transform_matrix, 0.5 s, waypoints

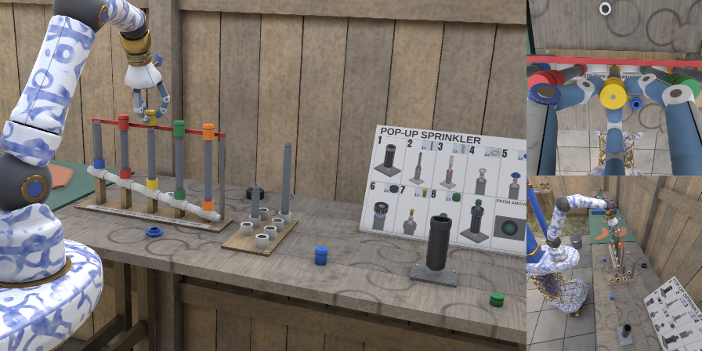R 596 134 286, 31 6 -95, -32 -93 -17, 24, tips 0 -21 145, 17 10 145, -16 10 145. Base. Camera -616 -843 581, 85 44 -28, 47 -88 3
matrix: 0.896 -0.319 0.308 0.596 -0.354 -0.933 0.063 0.134 0.268 -0.166 -0.949 0.286; gripper: 0.024; thumb: 0.000 -0.021 0.145; index: 0.017 0.010 0.145; middle: -0.016 0.010 0.145
base: 0.000 0.000 0.000

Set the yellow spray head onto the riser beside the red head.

matrix: 0.890 -0.315 0.330 0.599 -0.357 -0.932 0.071 0.135 0.285 -0.181 -0.941 0.270; gripper: 0.009; thumb: 0.000 0.007 0.128; index: -0.014 -0.013 0.120; middle: 0.017 -0.011 0.117
